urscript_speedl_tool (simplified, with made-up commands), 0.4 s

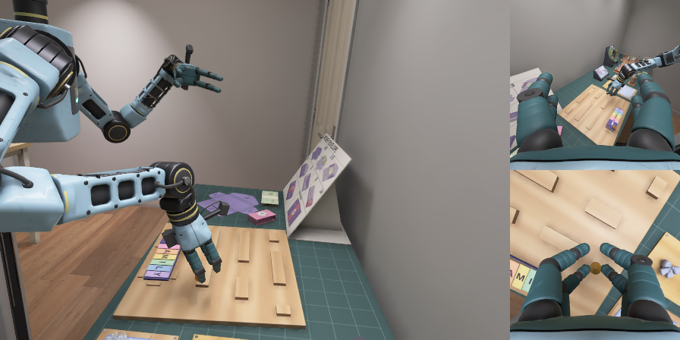R -77 401 584, 30 94 17, 50 0 -87, 13, tips 19 -14 131, 19 15 131, -19 17 132, -19 -15 132. L -170 28 993, 53 16 -83, -83 -8 -55, 112, tips 19 66 131, 19 -66 131, -19 -66 131, -19 66 131. Base. Camera 481, 2 29 96, 100 -7 0

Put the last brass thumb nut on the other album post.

right: speedl(in_tool([0.028, -0.216, 0.008, 0.16, 0.01, -0.43]), a=5)
right: rq_move(231)
right: set_thumb([0.000, 0.000, 0.000])
right: set_index([0.000, 0.000, 0.000])
right: set_middle([0.000, -0.005, 0.000])
right: set_ring([0.000, 0.005, -0.002])
left: speedl(in_tool([0.000, 0.000, 0.000, 0.00, 0.00, 0.00]), a=5)
left: rq_move(0)
left: set_thumb([0.000, 0.000, 0.000])
left: set_index([0.000, 0.000, 0.000])
left: set_middle([0.000, 0.000, 0.000])
left: set_ring([0.000, 0.000, 0.000])
set_base([0.000, 0.000, 0.000])
